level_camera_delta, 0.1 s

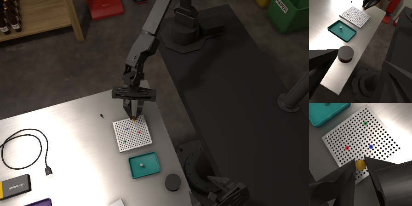R -65 851 427, -4 87 -49, -100 1 9, 14. L 139 752 158, -44 61 65, 80 -6 60, 66. Camera 1755, 1 87 49, 100 -1 0

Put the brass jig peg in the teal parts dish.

R504495489500497500498 L500500500
